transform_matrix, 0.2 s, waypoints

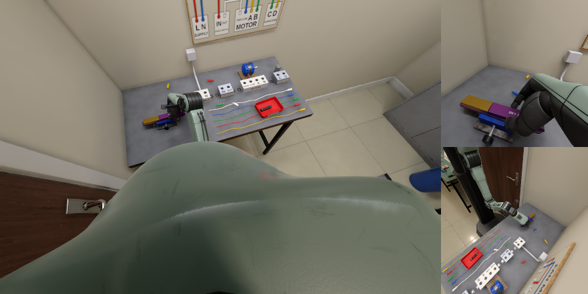R 613 115 864, 1 49 -87, 100 1 1, 13, tips 21 33 149, 21 75 150, 8 53 78, -14 51 70. Base. Camera 86 -16 1512, 38 -11 -92, -27 -96 0
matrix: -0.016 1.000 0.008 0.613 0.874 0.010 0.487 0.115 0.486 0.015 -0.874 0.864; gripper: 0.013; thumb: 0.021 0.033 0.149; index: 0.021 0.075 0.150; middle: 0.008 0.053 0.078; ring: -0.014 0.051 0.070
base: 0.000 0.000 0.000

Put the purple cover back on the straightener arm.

matrix: -0.015 1.000 0.007 0.613 0.860 0.009 0.510 0.114 0.510 0.014 -0.860 0.862; gripper: 0.000; thumb: 0.022 0.039 0.148; index: 0.022 0.069 0.149
base: 0.000 0.000 0.001
